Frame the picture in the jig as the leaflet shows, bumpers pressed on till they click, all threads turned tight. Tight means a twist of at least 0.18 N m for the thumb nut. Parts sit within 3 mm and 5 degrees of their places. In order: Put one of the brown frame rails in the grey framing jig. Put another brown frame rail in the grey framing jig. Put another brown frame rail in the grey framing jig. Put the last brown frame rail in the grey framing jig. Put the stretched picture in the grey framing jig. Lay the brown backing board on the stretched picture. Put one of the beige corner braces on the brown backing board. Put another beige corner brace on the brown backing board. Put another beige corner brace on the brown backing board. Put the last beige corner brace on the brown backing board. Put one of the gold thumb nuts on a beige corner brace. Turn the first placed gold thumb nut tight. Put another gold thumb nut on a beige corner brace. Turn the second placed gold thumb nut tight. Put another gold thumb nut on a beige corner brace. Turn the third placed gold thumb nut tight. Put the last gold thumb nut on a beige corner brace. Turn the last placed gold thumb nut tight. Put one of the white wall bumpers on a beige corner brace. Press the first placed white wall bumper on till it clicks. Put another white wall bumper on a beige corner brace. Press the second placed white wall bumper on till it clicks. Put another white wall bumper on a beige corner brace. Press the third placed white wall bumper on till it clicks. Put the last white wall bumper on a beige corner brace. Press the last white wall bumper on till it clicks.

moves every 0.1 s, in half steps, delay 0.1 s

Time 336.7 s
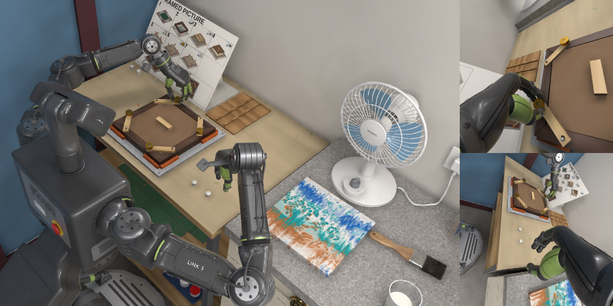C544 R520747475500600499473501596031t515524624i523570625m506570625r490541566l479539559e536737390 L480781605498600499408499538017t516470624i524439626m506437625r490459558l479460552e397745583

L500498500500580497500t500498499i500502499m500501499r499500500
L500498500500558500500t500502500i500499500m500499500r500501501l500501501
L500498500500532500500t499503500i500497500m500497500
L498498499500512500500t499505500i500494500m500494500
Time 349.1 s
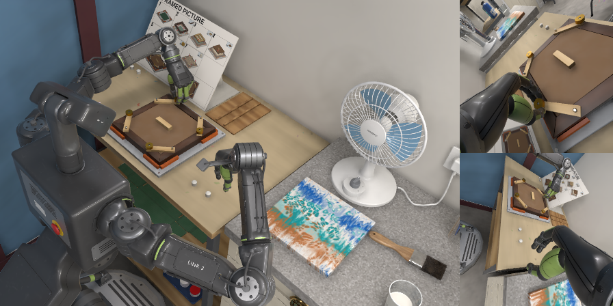C544 R520747475500600499473501596031t515524624i523570625m506570625r490541566l479539559e536737390 L480781605499600500438499578019t516471625i524438625m506438625r490458556l478459551e413743580

L498498499498458499500t500503500i500496500m500496500
L498500499500442500500
L498498499500426500500t499501500i500498500m500497500r500500502l500501502
L497498498500420497500r500501504l500502505
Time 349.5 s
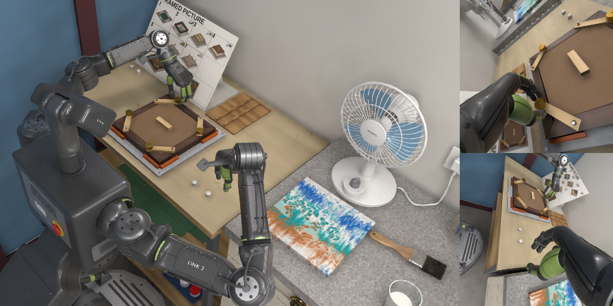C544 R520747476500600499473501596031t515524624i523570625m506570625r490541566l479539559e536738390 L480781605498600500412499548026t517475625i524433625m506433626r490459557l478459551e396745583

L497498498500424497500t499493500i500505500m501505500r500501509l501502508e435492505
L498498499498438499500i500504500m501505500
L498496499500456500500t499494500i500505500m500505500
L500498497500476500500t500500499i500505500m500506500l500500501
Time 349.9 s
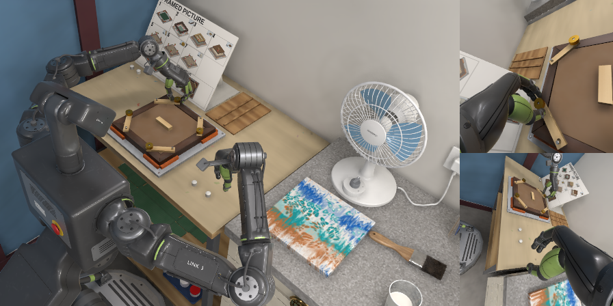C544 R520747476500600499473501596031t515524624i523570625m506570625r490541566l479539559e536737390 L480781605499600499400499499021t515472625i524436625m507436626r490460566l479461559e385744583

L500498497500496500500t501490497i499503499m500504498
L498498499500516500500t503476492i498508497m499510495r500500498l500500498
L498498499500534500500t505464485i498513494m499514492r500500497
L498498499500554500500t504463484i498515494m499516492r500500497l501500497
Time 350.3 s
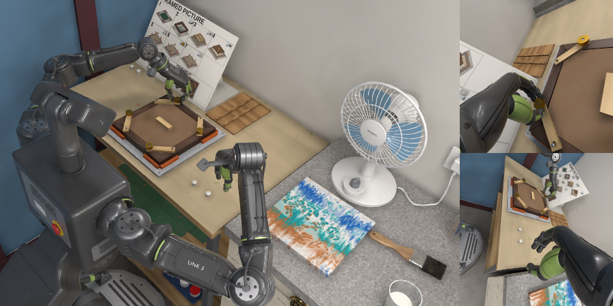C544 R520747476500600499473501596031t515524624i523570625m506570625r490541566l479539559e536737390 L480781605499600499400499501017t516470624i523438625m506438625r490460565l479461559e387744583

L500496500500568500500i498516494r500500497l501499497
L501496498498574499500t501466484r500500497
L501496498498576499500r500500497l500500498e577492493
L501498498500576500500r500500497l500500498
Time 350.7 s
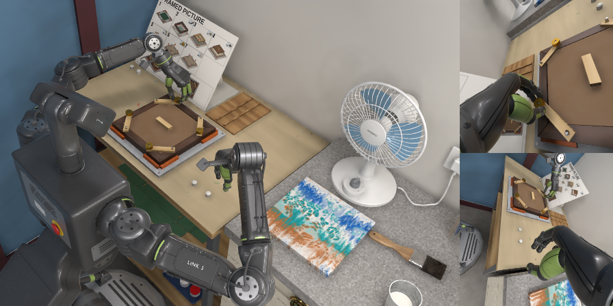C544 R520747476500600499473501596031t515524624i523570625m506570625r490541566l479539559e536737390 L480781605499600499409500542015t518468624i525438625m506438625r490460562l479460556e396746583

L501496498502572501500
L500496497500560500500t498467485r500499497l500499498
L498496496500544500500
L498496496502522501500t494467485i496518493l500499498
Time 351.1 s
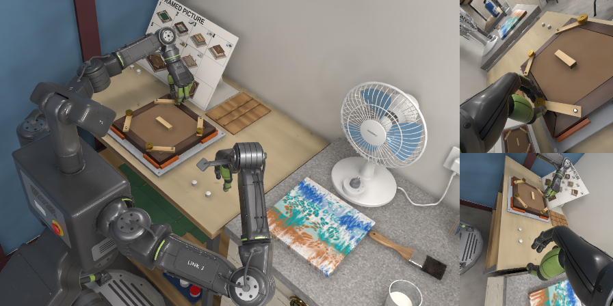C544 R520747476500600499473501596031t515524624i523570625m506570625r490541566l479539559e536737390 L480781605500600499441500581015t521468624i525437625m505440624r491460559l479460553e415742579

Lr499499499
hold
Lt493467485r499499499l500499499
hold
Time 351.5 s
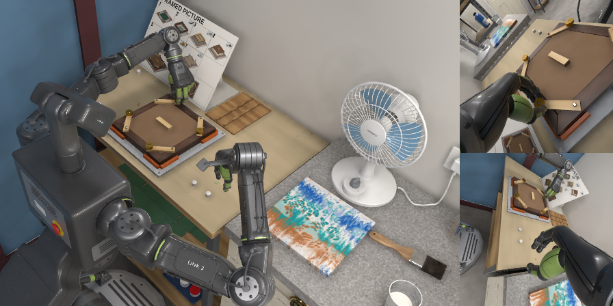C544 R520747476500600499473501596031t515524624i523570625m506570625r490541566l479539559e536737390 L480781605499600500449500586015t520468624i523437625m505440624r490459556l478458551e420741577

Lt495468486i498517494m500513494
L498496499500494500500t496484495i499508498m501506498
L498494499500482500500t501500500i499500500m501500500l500501500
L498496499500470500500t501502500i499498500m500498500
L497498498501462498500t501503499i499496499m499496499
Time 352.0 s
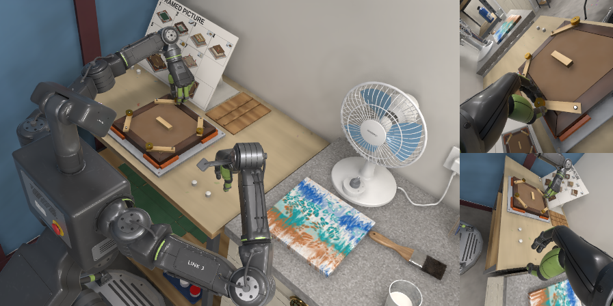C544 R520747476500600499473501596031t515524624i523570625m506570625r490541566l479539559e536737390 L480781605499600500441499581019t521470625i524436626m505438625r490458556l478459551e417742578

L497498498501444498500t498505499i500494499m500494499r500500502l501501502e416514523
L497498500498426499500t496505499i500496500m501495500r500501506l501501505
L497500500498414499500t495503500i500499500l501501505e403504513
L497500500500410500500t496500501i500500501m501499501r500501507l501501507
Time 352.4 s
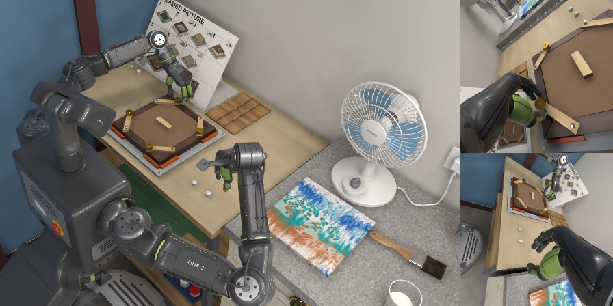C544 R520748476500600499473501596031t515524624i523570625m506570625r490541566l479539559e536737390 L480781605499600499408499539030t517476624i523431625m505432625r490459561l478460555e395745583

L497498498501420498500t498496501i500504501m501503501
L498498499500438497500t499495500i500504500m501504500
L498498499500464497500t500494500i500507500m500505500
L500498500500486500500t500495500i500507500m500505500
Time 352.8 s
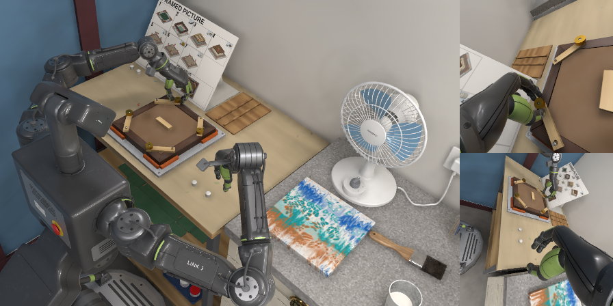C544 R520747475500600499473501596031t515524624i523570625m506570625r490541566l479539559e536737390 L480781605500600499400500496023t515472625i523434626m506435625r490460566l479461560e386744583

L498498499500506500500t500500499i500506500m500505500
L498498499500524500500t501491497i499504498m500503498l500500499
L498500499500544500500t502477493i498509496m499508496r500499498l500500498
L497498500500562500500t503466486i498515493m499513493r500500497l501500497e543502501
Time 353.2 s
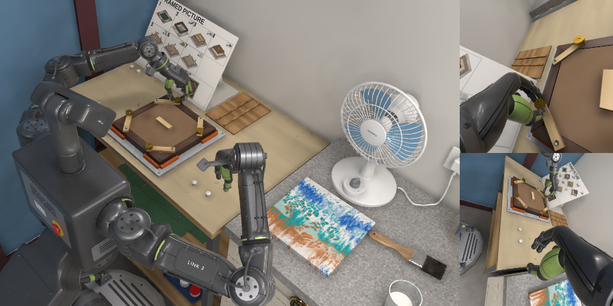C544 R520747476500600499473501596031t515524624i523570625m506570625r490541566l479539559e536737390 L480781605500600499400500505019t516471624i523437626m506438625r490460566l479461559e386744583

L498496499500572500500t502470488i498516494m499512495
L500498497500576500500t499478492i498515495m500508496r500500497l501499497
L500498497500576500500t497475490i497518494m500509496r500500497
L498496496500576500500t495473488i497519493m501509495l500500498
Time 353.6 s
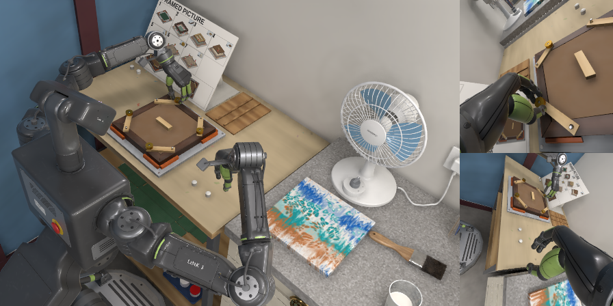C544 R520748476500600499473501596031t515524624i523570625m506570625r490541566l479539559e536737390 L480781606500600499416500555014t521467624i524436626m505441624r490460562l479460556e397745583

L498496496502566501500t494470486i497521492m501510495r500499497l500500498
L498496496502552501500l500500498
L497496495500532503500t491471487i496522492r500499497l500499498
L495496493500514503500t489471487m501508496l500499498
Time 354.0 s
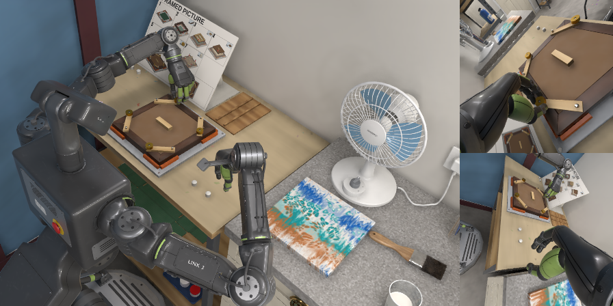C544 R520748476500600499473501596031t515524624i523570625m506570625r490541566l479539559e536737389 L481781606500600499446500584012t525466623i525436626m505443623r490459559l479460553e417742578

Lt487471487r500499498
hold
Lt488471487i497521492m500506496l500499499
L494494495502494501500t495486496i499510497m500503498
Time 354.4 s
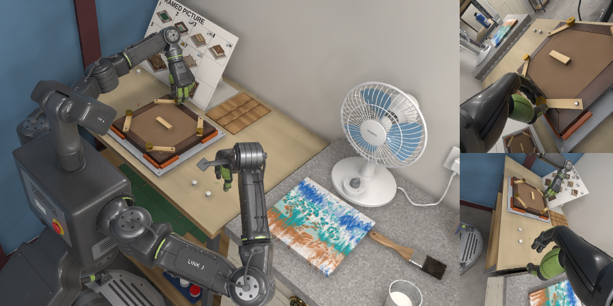C544 R520747476500600499473501596031t515524624i523570625m506570625r490541566l479539559e536737389 L481781606500600499449500586012t525467623i524436626m505444623r490458557l478459552e420741577

L494494495502484501500t500501500i500499500m501500500l500500501
L495494496500482500500t500503500i500498500m501498500r500501501l500501501
Lt500504500i500496500m500495500
Lt496507500i500493499m500489500r500501502l501501502
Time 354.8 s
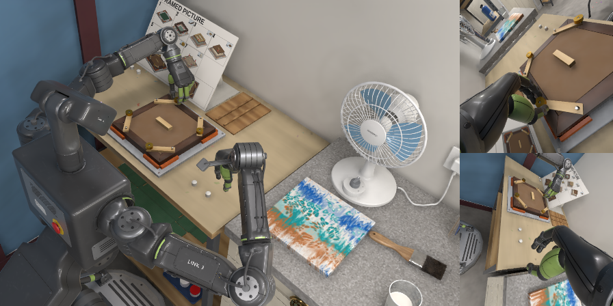C544 R520747476500600499473501596031t515524624i523570625m506570625r490541566l479539559e536737389 L481781605500600500441500581018t525470624i524433626m505441624r490459557l478459552e414742579

Lt493507501i500496500m501488501r500500504l501502503
Lt492504501i500499500m501491502r500501503l501501505
Lt494501500m501497501r500499504
Lr500500504l500500503
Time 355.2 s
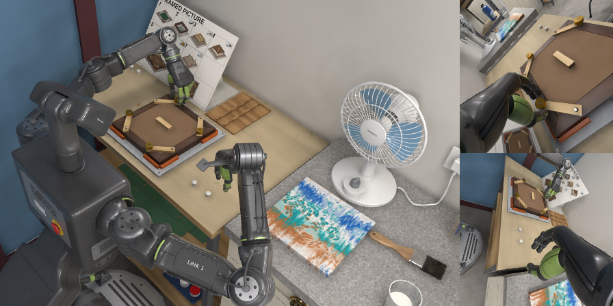C544 R520747475500600499473501596031t515524624i523570625m506570625r490541566l479539559e536737389 L480780605500600500441500581032t518476625i524429626m506429625r490460561l479461556e414742579

Lt498500500
L497496498l500500502
L497488498r500500502
L497480500
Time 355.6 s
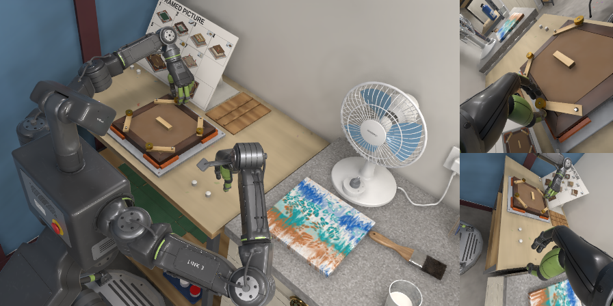C544 R520747475500600499473501596031t515524624i523570625m506570625r490541566l479539559e536737389 L480780605500600500441500580032t515476624i524430626m506430625r490459565l478461559e414742579

L497470500
L498464499
L498468499
L498478499
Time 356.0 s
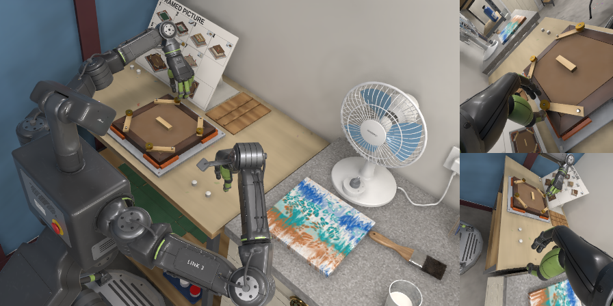C544 R520747476500600499473501596031t515524624i523570625m506570625r490541566l479539559e536737389 L480774605500600500441500581032t515476625i524430626m506430625r490459566l478461559e415740579

L497490500
hold
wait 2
Lt500501500i500498500m500501500
Lt499509502i498488502m499510494
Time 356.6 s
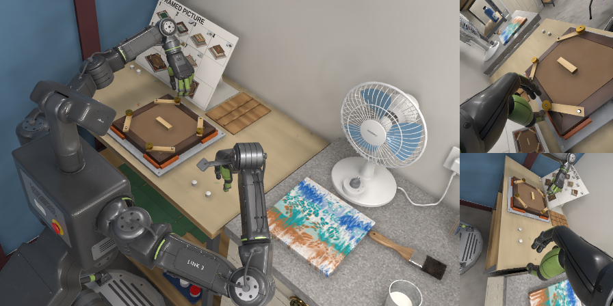C544 R520747475500600499473501596031t515524624i523570625m506570625r490541566l479539559e536737389 L480772605499600500441500580032t515476625i524430626m506430625r490459566l478461559e416738578

Lt499522501i496476501m499521477
Lt500530499i496471498m500524459
Lt500526497i494478496m501514460
Lt501515497i495488497
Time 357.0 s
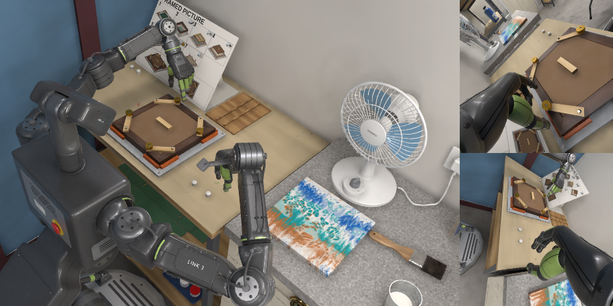C544 R520747475500600499473501596031t515524624i523570625m506570625r490541566l479539559e536737389 L480772605499600500441500580064t515506625i519399625m506456585r490459566l478461559e416738578

Lm501501491
Lm500500497
Lt500499500i500501500m500500498
L500496490500498500500t500484501i500512502
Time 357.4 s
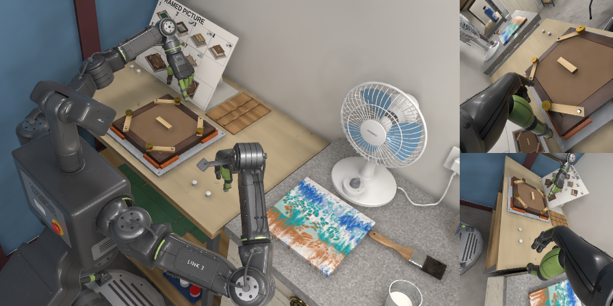C544 R520747475500600499473501596031t515524624i523570625m506570625r490541566l479539559e536737389 L480772605499600500441500580071t515511623i516395624m506456575r490459566l478461559e416738578

L503494477500494500500i500512501e474500510
L506490457500486500500t500486501i500515501
L512484433500480500500t500487500i500513500
L517482414498474499500t500486500i500513500
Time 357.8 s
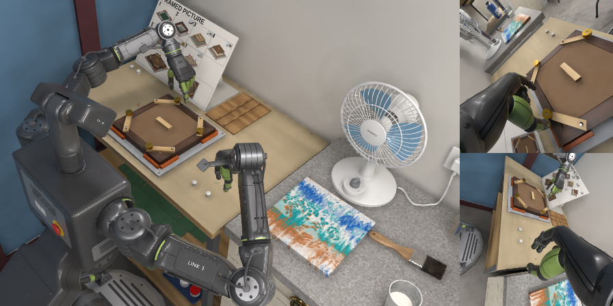C544 R520747475500600499473501596031t515524624i523570625m506570625r490541566l479539559e536737390 L482770596499600500433499575043t515493625i516413625m506456574r490459566l478461559e407739581

L521484399498470499500t500487500i500512500
L522486392498468499500t500490500i500512500
L522488392498468499500t500492500i500511500e472488503
L523492393498468499500t500498499i500505499
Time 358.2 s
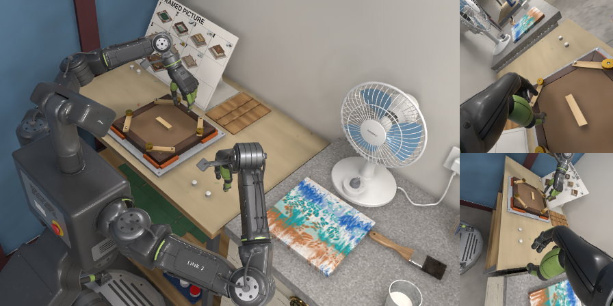C544 R520748475500600499473501596031t515524624i523570625m506570625r490541566l479539559e536738390 L487768574499600500418499557021t515478625i516428625m506456574r490459566l478461559e398739583

L523496393498468499500t501485496i501516496m500500497r500500498l501500498
L523500393500468500500t500496499i500504499m500500499r500501500l501500500
L523502393500468500500t501486497i502513497m500500498r500500498l500500499
L522508392498468499500t499505502i499495502m500500502r500500501l500500501
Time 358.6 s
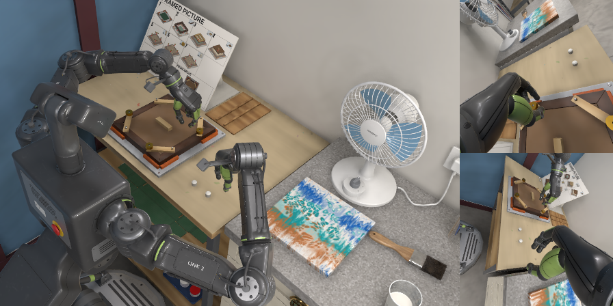C544 R520747475500600499473501596031t515524624i523570625m506570625r490541566l479539559e536738390 L492768554499600500408499539008t516470623i516438623m506456572r490460565l479461559e398737582

L522516395498470499500t500493499i500506499m500500499r500500499l500500499e546472488
L521526399498470499500t499508502i498492502m500500502r500500502l500500501
L520538404498470499500
L517544411498472499500
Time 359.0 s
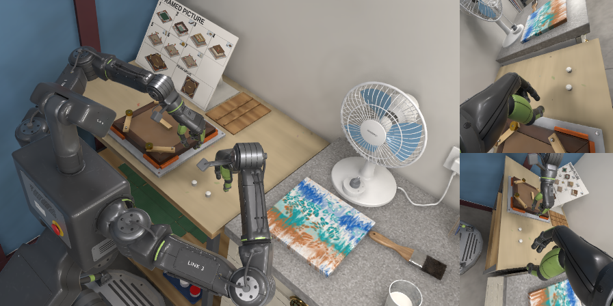C544 R520747475500600499473501596031t515524624i523570625m506570625r490541566l479539559e536737390 L496773531499600500402499518008t515469623i516437624m506456573r490460565l479461559e408731580

L515544420500476500500
L513536439500480500500
L507524459498486499500i500499500
L502512478
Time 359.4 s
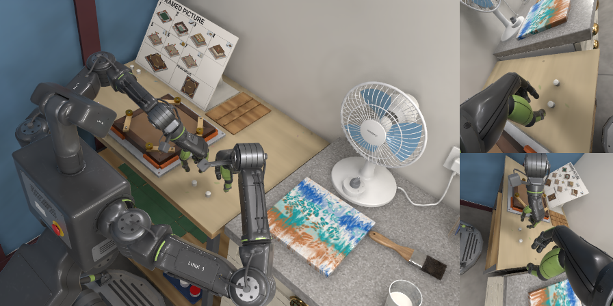C544 R520748475500600499473501596031t515524624i523570625m506570625r490541566l479539559e536737390 L500782515499600499400499500015t515474624i515433625m506456574r490460566l478461560e424732574

L499504492500498500500
hold
L497498500
hold
L497504500
